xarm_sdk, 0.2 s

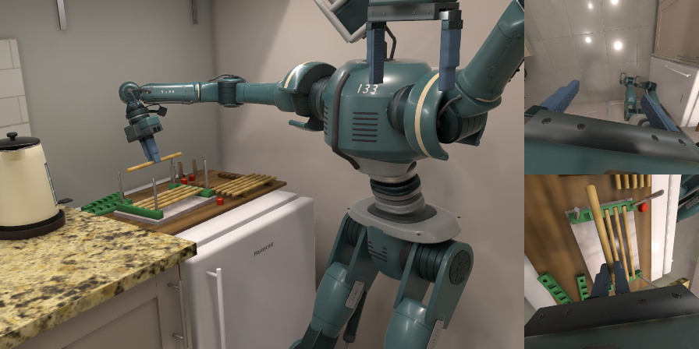R 353 -585 149, -14 33 -93, -35 86 36, 11. L 389 412 453, 0 0 -100, 0 -100 0, 110. Base. Camera 961 920 535, -53 -81 -27, -83 56 -4
right.set_servo_cartesian([352.6, -585.2, 148.8, 159.0, -0.2, -157.6])
right.set_gripper_position(82)
left.set_servo_cartesian([388.9, 412.4, 453.4, 180.0, 0.0, 0.0])
left.set_gripper_position(850)
base.move(0.0, 0.0, 0.0)

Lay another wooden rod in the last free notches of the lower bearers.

right.set_servo_cartesian([352.2, -586.5, 106.4, 154.9, -0.3, -157.6])
right.set_gripper_position(55)
left.set_servo_cartesian([388.5, 412.1, 453.9, 180.0, 0.0, 0.0])
base.move(0.0, 0.1, 0.0)
